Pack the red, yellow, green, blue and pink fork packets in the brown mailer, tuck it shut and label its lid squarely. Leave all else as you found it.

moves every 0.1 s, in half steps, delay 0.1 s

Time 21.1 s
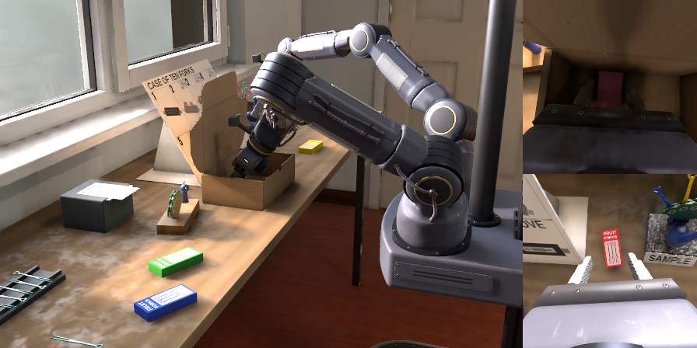C519 R493618756451587509517500598066e573553694 L478634625446582520535501594056e508552542

R468564509499492502500
R471554506500496500469
R479538502502500501500
R487524500
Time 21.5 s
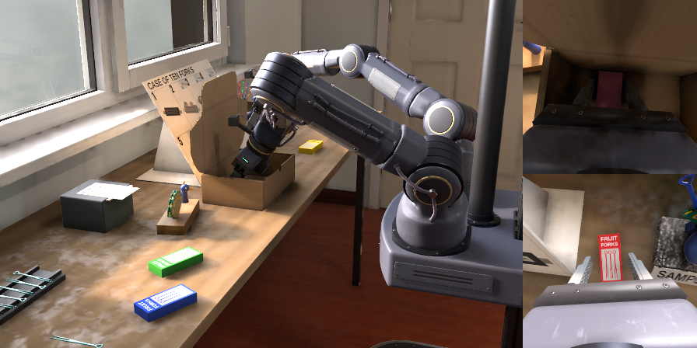C519 R486631759451587505512501599066e567568698 L478634625446582520535501594056e508552542

R494510498
R499502498
hold
hold
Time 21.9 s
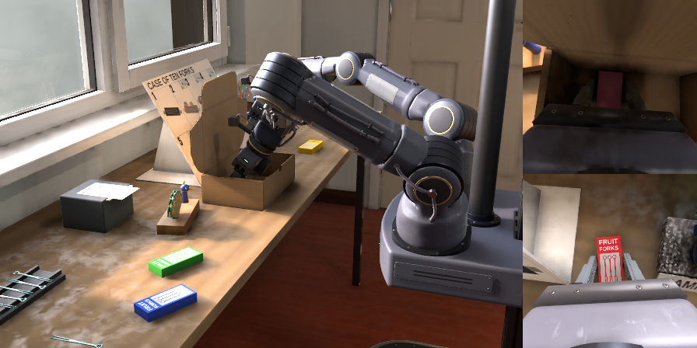C519 R484635759450587506513500599044e566571698 L478634625446582520535501594056e508552542

hold
hold
R505482497500500500492 L503482497
R509466497 L507462496
R519438493 L519434491
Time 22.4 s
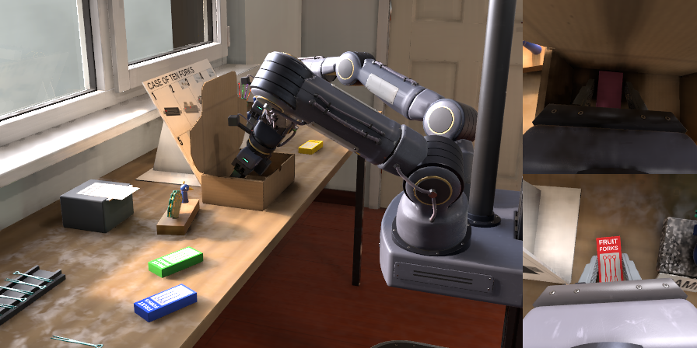C519 R484634759450587506513500599042e566571698 L478633625446582520535501594056e509552542

R528420490 L531416488500498500510
R544414471499500498500 L537404482500494500500
R555424449 L537406473499490502500e541454473
R555438427499500498500 L526420447500480506500
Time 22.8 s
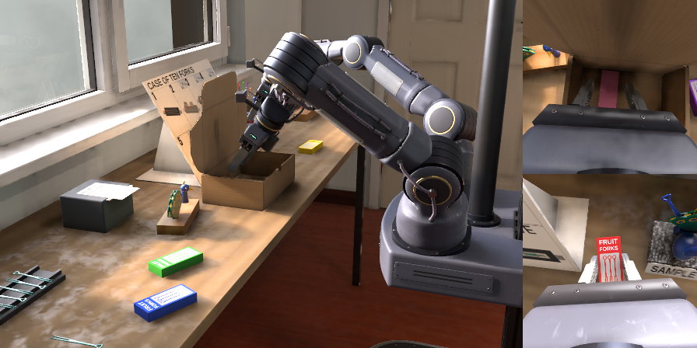C519 R490620756451587506513500599042e571557695 L483616622446582519533500594064e516542537

R554452410499500498500 L514438419500470508500
R547464399 L500460400498464508500
R540472393497500497500 L491478391498464508500
R534480391 L484492387498464508500
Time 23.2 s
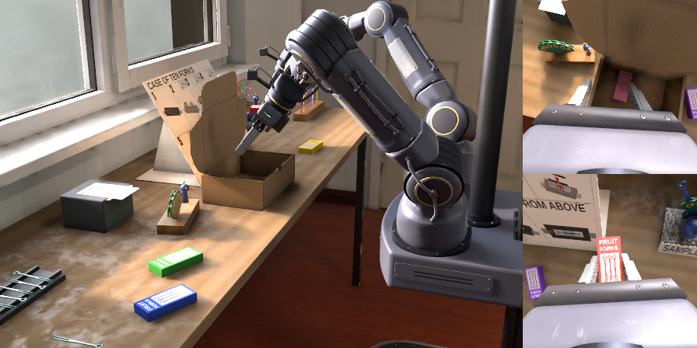C519 R500609739451587506513500599042e584535684 L487603608439579508515502599066e527532529

R529484390499502498500 L482500386498464508500e539482459
R522486390499502498500 L481506390498464508500e531488465
R517486388499502498500 L479510389497464510500e529490471
R513488387499504498500 L476514391497464510500
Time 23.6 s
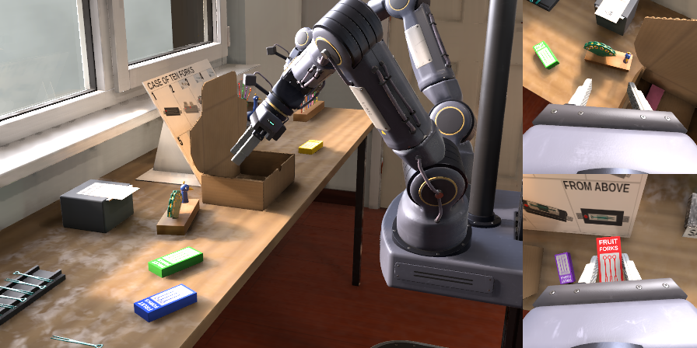C519 R506606716453588505514502599042e594523673 L483603584435576490489503599066e536527520

R509490386 L474518392498464508500
R504492387498504499500 L471522393498464508500
R503494392500506500500 L474524398498466508500
R499496406500506500500e505484454 L476524413498470508500
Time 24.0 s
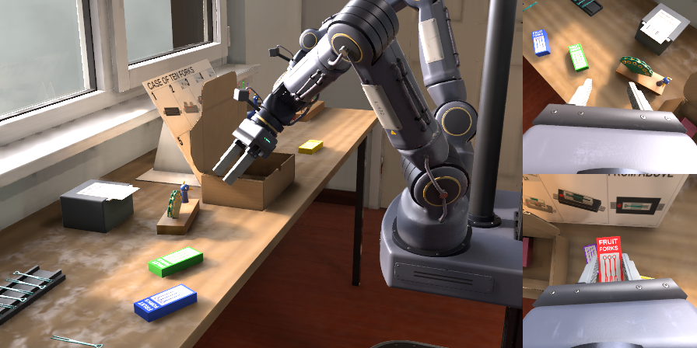C519 R508604690454588506517502598042e602517662 L476607559436571470460503592066e541526514

R496496422500504500500e490484436 L479520431498476508500
R494496429500504500500e481484423 L480520440498478506500
R492496422500506500500e478488406 L478526435498476506500
R487498411500508500500e475494386 L472534427498472508500
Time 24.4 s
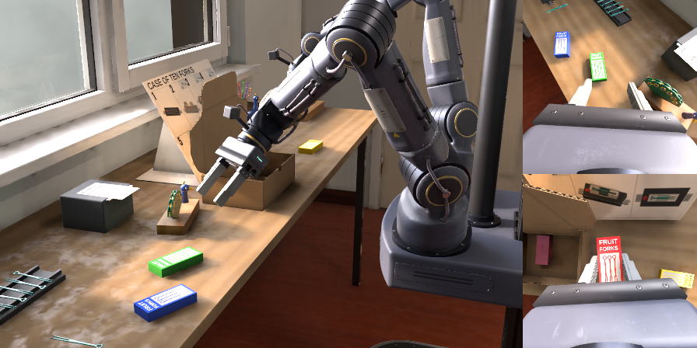C519 R507603675454588508521502598042e600514651 L471611546439568459446502584066e539528513

R479500402501508502500e472504369 L471534435498474508500
R472500396503510503500e469516353 L477528451498480506500
R465506400503510503500e464532354 L485516475499488504500
R457518406503512503500e455550355 L495506490
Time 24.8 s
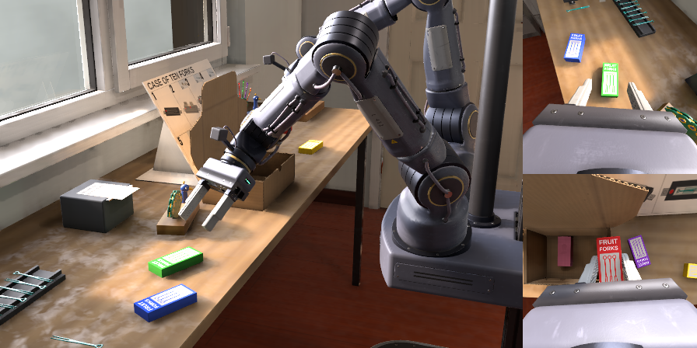C519 R502603655454588512527501596042e594515624 L465619532444565448432500573066e533533512

R459528421501510502500e458558375
R474530448501508502500e471548416
R489524474e482530455 L503498503
R497510491499502502500
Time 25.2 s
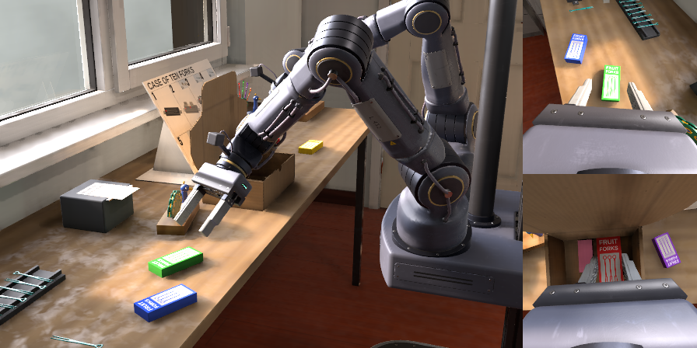C519 R494609638454587517534500594042e586526599 L464620531445564446430500571066e531534512

hold
hold
hold
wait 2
R503498503 L503498505
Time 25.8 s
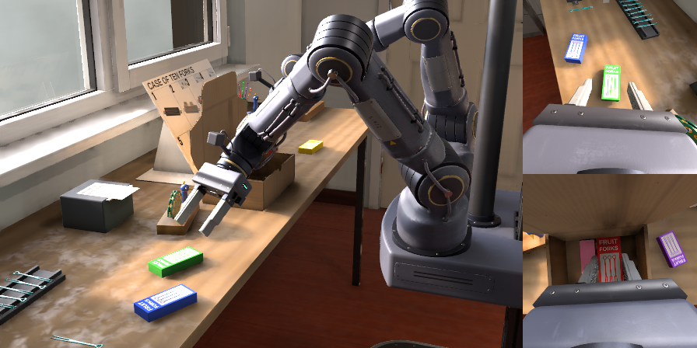C519 R493610637453587518535500594042e586527596 L464620531445564446430500571066e531534512

hold
R503500503
hold
hold
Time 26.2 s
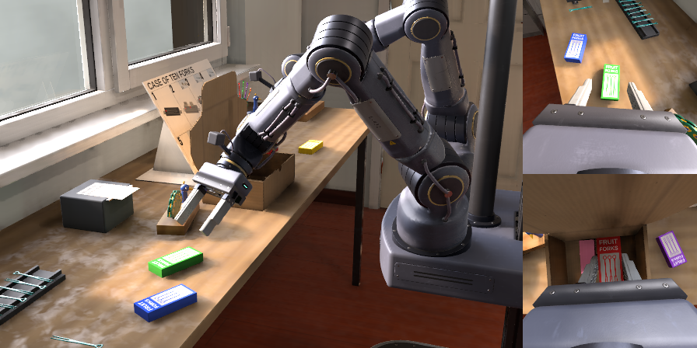C519 R493610637453587518535500594042e586527597 L464620532445564446430500571066e531534512

R499510502e490510493
R494526505e477520485
R489548507e462532480
R485564510e449540481
